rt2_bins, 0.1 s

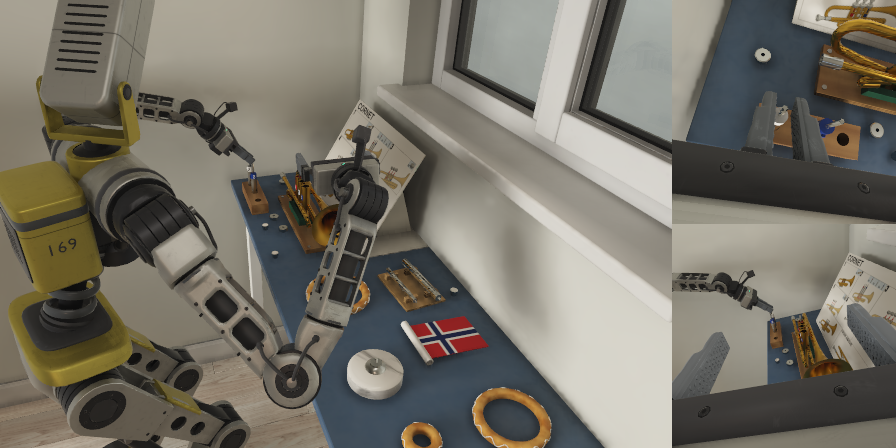R 397 -206 348, 42 91 -7, 91 -42 2, 110. L 530 325 118, 66 -23 -71, -33 -95 0, 16. Base. Camera -200 -924 763, 56 65 -52, 77 -64 2

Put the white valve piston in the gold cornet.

0 128 128 128 128 128 128 0 128 128 128 128 128 128 255 128 128 128
